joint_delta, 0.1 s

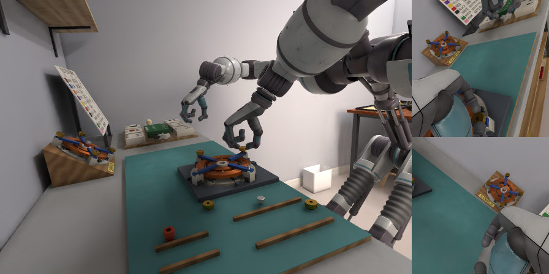R joints 149 84 -115 124 73 -59 37, 641 -385 121, 0 1 -100, 99 16 0, 17, tips 24 32 133, 26 85 135, 9 55 92. L joints 154 30 -127 130 58 -41 76, 585 -36 70, 0 2 -100, -76 65 1, 8, tips 24 -37 133, 26 -77 135, 9 -54 80. Torso joints 362. Base. Camera 922 626 313, -30 -92 -25, -94 33 -9

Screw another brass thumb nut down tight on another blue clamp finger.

R500499500500500500500501t499500500i500500500m500500499 L515505471483544594378492t501491497i501507496m500499499 B500500500
